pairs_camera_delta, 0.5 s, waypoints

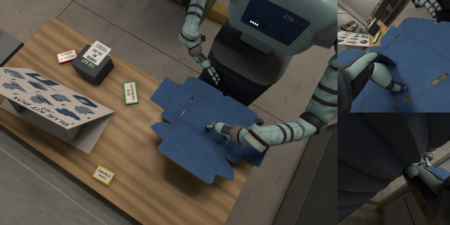R 178 -177 1053, 18 61 77, 51 61 -60, 25, tips 47 87 63, 22 120 81, 4 129 86. L 194 79 883, -5 30 95, 88 46 -10, 58, tips 12 -4 105, 17 -74 106, 3 -74 105. Base. Camera 1732, 4 -30 -95

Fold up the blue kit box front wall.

R: position x=-7 y=+16 z=-7 rotation rx=+0.2 ry=+0.0 rz=-0.1 grip=+1 thumb thumb_x=+0 thumb_y=+0 thumb_z=+0 index index_x=+0 index_y=+0 index_z=-1 | L: position x=+1 y=+3 z=+10 rotation rx=-0.1 ry=+0.6 rz=-0.3 grip=+2 thumb thumb_x=+0 thumb_y=+0 thumb_z=+0 index index_x=+1 index_y=-1 index_z=-1 middle middle_x=+0 middle_y=-2 middle_z=+1 | base forward=+0 left=+0 turn_left=+0.0
